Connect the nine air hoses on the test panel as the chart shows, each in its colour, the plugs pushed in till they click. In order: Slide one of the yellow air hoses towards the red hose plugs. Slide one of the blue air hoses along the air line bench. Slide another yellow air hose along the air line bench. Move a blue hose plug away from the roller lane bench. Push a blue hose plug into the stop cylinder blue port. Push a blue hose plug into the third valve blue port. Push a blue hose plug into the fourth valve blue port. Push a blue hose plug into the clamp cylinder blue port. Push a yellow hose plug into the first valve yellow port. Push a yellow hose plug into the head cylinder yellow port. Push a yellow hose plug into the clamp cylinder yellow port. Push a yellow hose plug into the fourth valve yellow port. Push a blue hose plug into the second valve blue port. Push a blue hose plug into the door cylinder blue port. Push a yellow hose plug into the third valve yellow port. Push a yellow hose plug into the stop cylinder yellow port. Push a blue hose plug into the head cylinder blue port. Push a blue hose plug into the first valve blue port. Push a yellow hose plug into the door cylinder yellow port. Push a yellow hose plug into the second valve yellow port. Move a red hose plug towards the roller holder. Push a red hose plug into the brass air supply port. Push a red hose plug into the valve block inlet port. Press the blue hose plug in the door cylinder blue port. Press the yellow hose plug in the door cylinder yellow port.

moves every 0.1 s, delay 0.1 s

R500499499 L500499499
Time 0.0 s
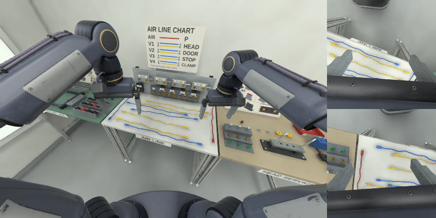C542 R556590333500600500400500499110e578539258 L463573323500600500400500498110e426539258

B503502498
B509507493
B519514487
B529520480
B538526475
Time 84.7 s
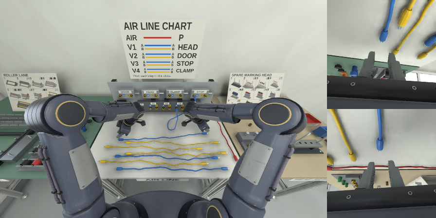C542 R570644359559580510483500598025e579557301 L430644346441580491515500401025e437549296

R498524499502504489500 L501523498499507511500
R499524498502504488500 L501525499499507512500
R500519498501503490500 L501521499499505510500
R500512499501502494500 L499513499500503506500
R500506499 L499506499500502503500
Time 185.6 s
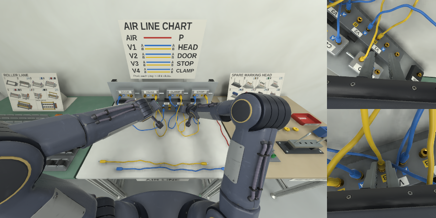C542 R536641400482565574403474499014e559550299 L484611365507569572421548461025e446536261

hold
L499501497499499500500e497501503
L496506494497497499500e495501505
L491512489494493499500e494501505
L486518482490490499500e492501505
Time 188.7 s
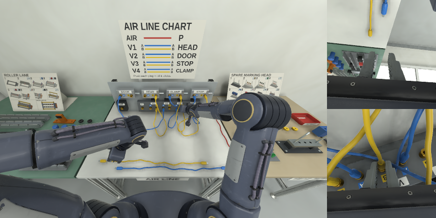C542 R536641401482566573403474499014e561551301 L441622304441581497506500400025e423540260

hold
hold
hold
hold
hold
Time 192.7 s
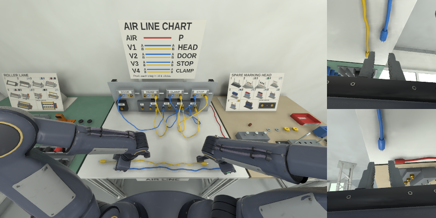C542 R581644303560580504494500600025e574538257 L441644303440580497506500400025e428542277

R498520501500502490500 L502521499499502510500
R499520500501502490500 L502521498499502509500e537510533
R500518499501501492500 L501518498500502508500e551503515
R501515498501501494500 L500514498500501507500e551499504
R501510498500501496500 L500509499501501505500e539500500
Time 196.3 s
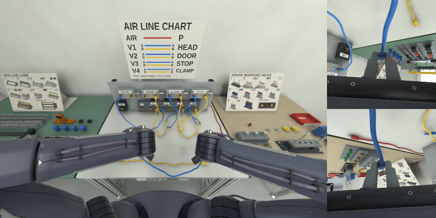C542 R565616320554569549437494578014e591545249 L453615323445569548437503422014e427538258

R464486531501481501500 L513487548501519499500
R460489533501480502500 L513489553501519499500
R459493535502481502500 L513492555501519499500
R457495536502481502500 L513493557502520499500
R456497535502481502500 L514494556502519499500
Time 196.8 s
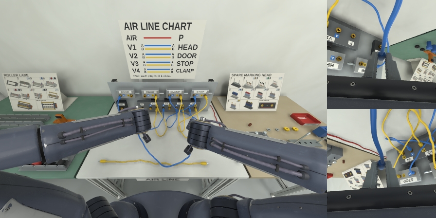C542 R546610336533569565416491553014e583541252 L459608348464568564415505447014e428538261

R456497535502481502500 L514495556501519499500
R456497536502481502500e464491511 L514496556501519499500
R457496535501481502500 L512499552501519498500
R455495534502481502500 L509507548501518498500
R457496533502482502500 L506514543501517499500
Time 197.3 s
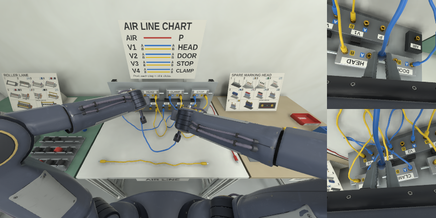C542 R523608355508568573403488522014e565536257 L466606377489568573403507478014e432540273

R465497526501485502500 L505516534501513499500
R476498519501489502500 L503513524501509499500
R488498509501494501500 L502507511501505499500
hold
hold
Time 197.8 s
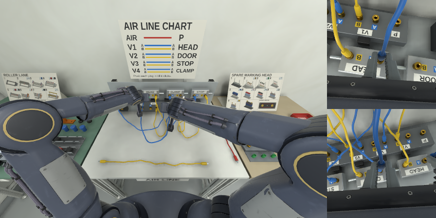C542 R508607367490566574401485499014e555536265 L468612393505566575400508499014e432544284

hold
hold
hold
L501500499
hold
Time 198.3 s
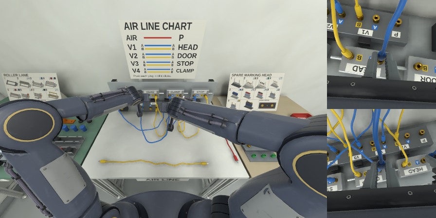C542 R508607367489566574401485499014e555536265 L468612393505566575400508499014e432544284

L501500499
hold
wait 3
L500499503
L500498508499500500500
L499498512
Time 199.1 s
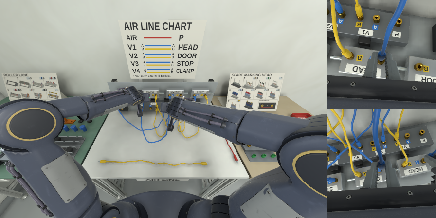C542 R508607367489566574401485499014e555536265 L468612394505567575400508499014e432544285

L500499514
L500499516
L500499518
L500500515
L500500509
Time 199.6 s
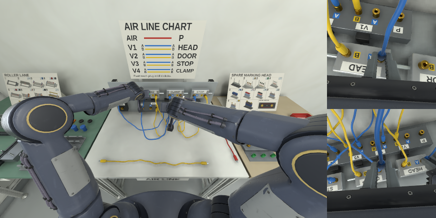C542 R508607367489566575401485499014e555536266 L468612400505568573400508499014e432547291

L500499502
L500499495
L500499494
hold
hold
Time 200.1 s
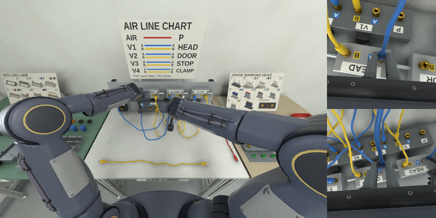C542 R508607367489566574401485499014e555536265 L468612399505567574400508499014e433546289

hold
hold
hold
L501499499
L501499503500500500511
hold
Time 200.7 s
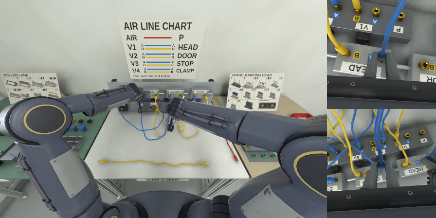C542 R508607367489566574401485499014e555536265 L468612399505567574400508499014e433546289

L500499503
hold
L500497498
L500488487500500500500
R499500498 L497479476500499500500
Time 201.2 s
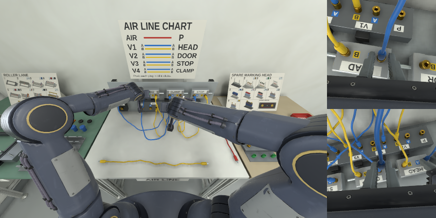C542 R508607367489566574401485499014e555536265 L468612400505567574400508499025e433547290

R492501497500500499500 L489476467499496500500
R482502495500500498500 L479481464498492499500
R466504493500500496500 L464491465498489499500
R455507491500500494500 L453502467498488499500
R451509493500500493500 L446508469498488500500
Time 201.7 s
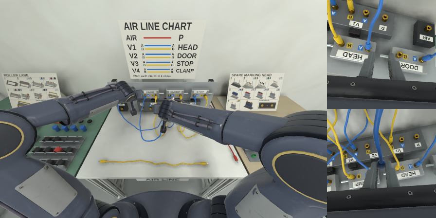C542 R498608365492567574401489499014e549536266 L457603384497568573401509487025e428541274

R454511496500500494500 L446509469498488500500
R462515503500500495500 L448508469498488500500
R471520510500499496500 L450507470498488499500
R481524519 L459506475498490499500
R489528527501500499500 L470505481499492500500
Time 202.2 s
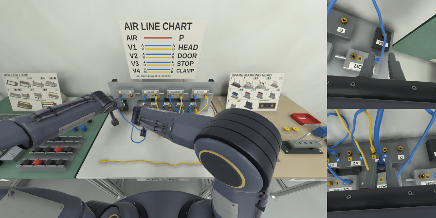C542 R478617367499567574400499499014e528540271 L430608368483571569406510466025e423540258

R496531533 L485502489
R499533536 L495500495
R501532537
R501532536
R501526530
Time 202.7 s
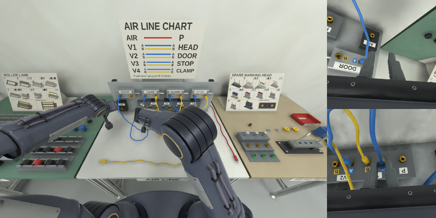C542 R476634385500567574400500500014e514551285 L424609364479571567408510462025e422540253

R501519521
R501509510
R502502503
hold
hold
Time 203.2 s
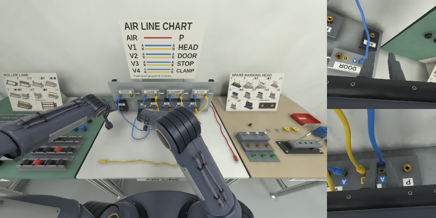C542 R476641392499567575400500499014e510558293 L424609364479571567408510462025e422540253

R501499499499500500500
hold
hold
hold
L501498499
hold
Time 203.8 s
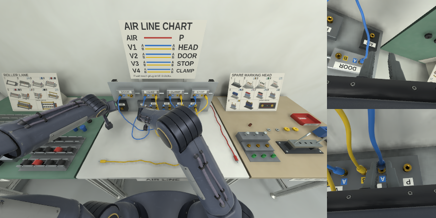C542 R476641392499567574400500499014e510558293 L424609364479571567408510462025e422540253

hold
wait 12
R501499505501499500500
R502499511501498500500
R502500514500498500500
R501499515
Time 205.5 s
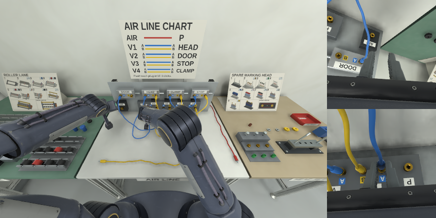C542 R476641395498567575400500497014e511559295 L424609364479571567408510462025e422540253

R501499516
R501498518
R501498516
R501499511 L501500501
R501498503
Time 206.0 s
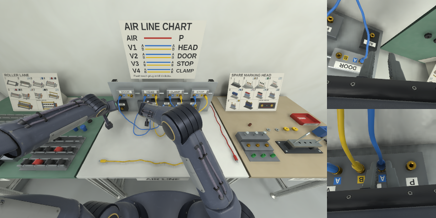C542 R476641401499568573400501497014e513561301 L424608365479571568408510462025e422540254

R501498496
R501498495
R500498495501500501500
hold
hold
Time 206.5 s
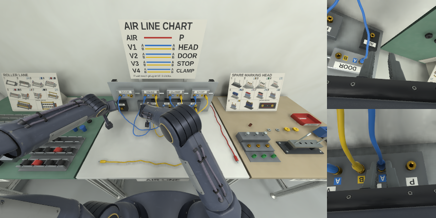C542 R476641399498566575400500497014e512560298 L424609364479571567408510462025e422540252

R500498502
R500498507
R500498508
hold
R501498506
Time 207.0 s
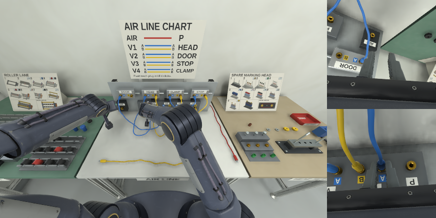C542 R476641401498568574400501497014e512561300 L424608365479571568408510462025e422540253

R501498504502499501511
L501500500
hold
R500498504
hold
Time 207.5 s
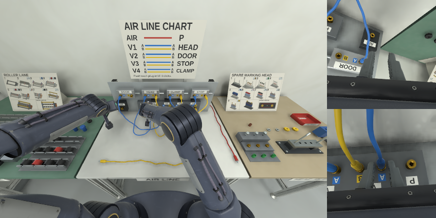C542 R476641401497567575400500496025e513561299 L424609365479571567408510462025e422540253

hold
R502498497
R502493493
R502487485
R502476473
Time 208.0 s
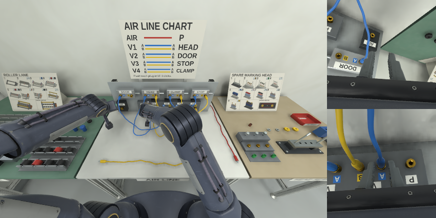C542 R476639399497566575400500496025e512560298 L424609365479571567408510462025e422540253

R502467464499501500500
R502463458499503500500
R502464457499505501500
R504465458499510501500
R507467460498515501500 L501499498500499500500
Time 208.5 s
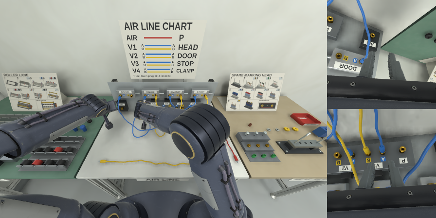C542 R477622381500567575400499501025e518548283 L424609365479571567408510462025e422540253

R514476462498518501500 L500501493499496500500
R523484463498519502500 L499505486499493500500
R534495465498520502500 L497509475499488499500
R542503465498521502500 L496513465498483499500
R545507466498520502500 L495515461497480499500
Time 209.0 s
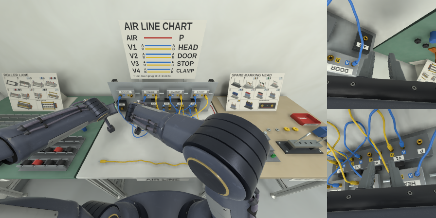C542 R488614362521569569405496532025e523542270 L423612358472572563414510450025e422540251

R547508466497520502500 L494516459497480499500
R547508467497520502500 L494516459497480499500
R547509466498521501500 L495515459496479499500
R545509466498520501500 L495515460496479499500
R545509466498520501500 L495516459497479499500
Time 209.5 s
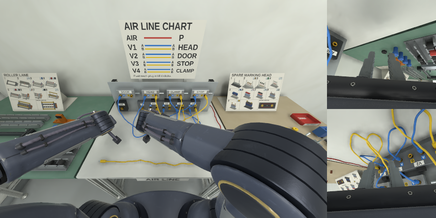C542 R511619346541573555423495563025e531538262 L420620337453576545438508422025e421540246

R545509466498520502500 L496516459497480499500
R545509466497520502500 L496516459497480499500
R544510466497520502500 L496519463496480499500
R543510467498520502500 L497523470496480499500
R544511466498520502500 L498530480496479499500
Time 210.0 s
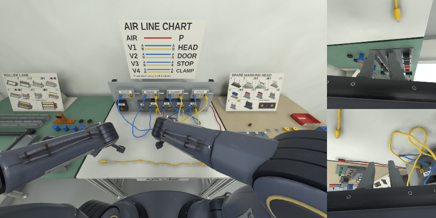C542 R533624329554576536449496586025e541535257 L417629318443579522469504405025e421540246

R543511466498520501500 L500534487497480499500
R540512468498520501500 L501530494498484499500
R537515470498520502500 L500522496498488499500
R527526476498520502500 L500512498
R516535484497519502500 L501504499500498500500
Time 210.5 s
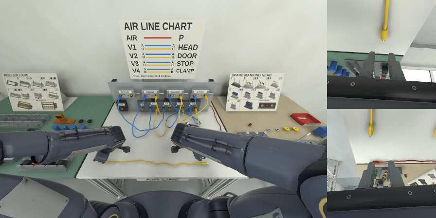C542 R554631313559579513482497598025e553535255 L417644313440580501498500400025e424540264

R506534492498516501500 L500500499
R502526496499511501500
R500515498500506501500
hold
R500500499
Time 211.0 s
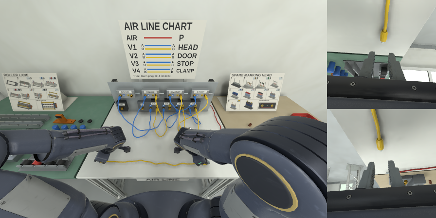C542 R556644310560580498503500600025e538537264 L417644313440580501498500400025e424540266

hold
R500501499500500499500 L500501499
R499508499500500496500 L501508499500500504500
R498516499500500492500 L502516498500499508500
R499522500499500489500 L502523498500499511500
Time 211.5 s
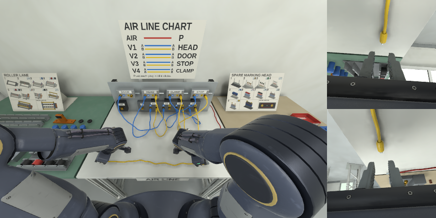C542 R556646310562578498503500600025e535537266 L417646313438578501498500400025e424541268

R500524500499500488500 L501524498501499512500
R500520499500500491500 L500520499501500510500e514515543
R501514498500500494500 L500513499500500507500
L500505498
L501501499
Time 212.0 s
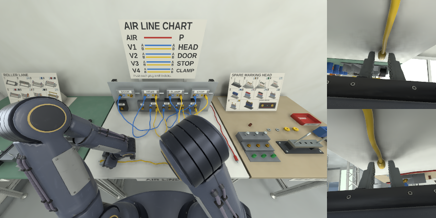C542 R556656310574567497503500600025e513547274 L417656312426567500500500400025e432547289

R500500500
R500500500500500500475 L501499499500500500475
hold
hold
hold
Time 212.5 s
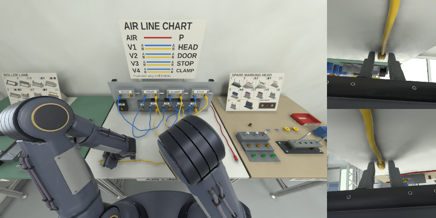C542 R556656310574567497504500600025e512548275 L417656312426567500500500400025e432547291

L500500500
hold
hold
hold
R500492500500497500500 L501492500501502500500
R498483500501494500500 L502483500501505500500
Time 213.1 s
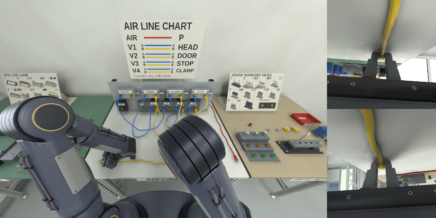C542 R556656310574567497503500600014e512548275 L417656312426567500500500400014e432547291

R496471502501490501500 L505471501501510499500
R493462505501486501500e539477468 L508462505500514499500
R489458510501483501500 L511458510501517500500
R485461514502482501500 L513460514501517500500
R482461517502481501500 L514460516501518500500
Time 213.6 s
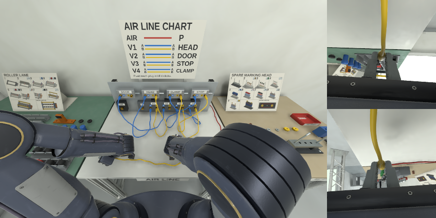C542 R552641313572568513484499599014e527539262 L420641315428568515481501402014e427541272

R482462517502481501500 L515461517501519499500
R482463517502481501500 L515462518501519499500
R481464518502481501500 L516463521501519500500
R480467520502481501500 L515467524501519500500
R481472522502481500500 L515471528501519499500
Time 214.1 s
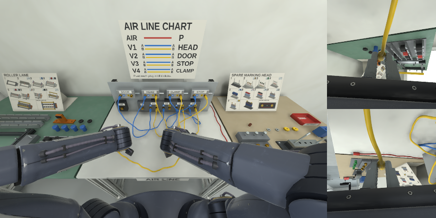C542 R543622322561569538452495587014e549535253 L427622325438568539450503414014e422540251

R481477524502480501500 L514475533501519499500
R481481526501480501500 L514479537501519499500
R482487527501481501500 L514484541501519499500
R481491529502481502500 L513488545502519499500
R481494530502480502500 L513491549502520499500
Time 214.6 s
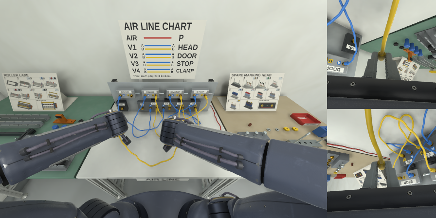C542 R533611335544569558425492566014e558535253 L434610342455569557424505435014e421540248

R482495530502481502500 L513492549501519499500
R481496531502481502500 L513492551501519499500
R481496530502481502500 L513494549502519499500
R481497529502480501500 L512496547502519499500
R481496529502480501500 L511499547501519499500
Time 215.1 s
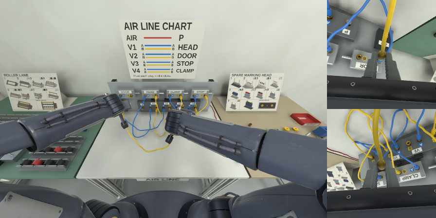C542 R523609351519568571408488537014e558535256 L441606368478568570407507465014e423540259

R481496529501481502500 L508507544501518499500
R481496528501481502500 L506514540501517499500
R485497522501485502500 L504515530501514499500
R489497515501489501500 L503512521501510499500
R494498507501494501500 L502507510
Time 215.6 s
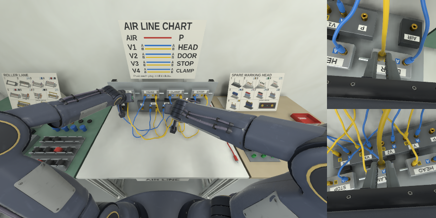C542 R513607365494567574401486505014e556535262 L444610389501567574400508494014e423543275

hold
hold
R501499499 L500499499500501500500
R501499499500500500500
L500500499500500500500
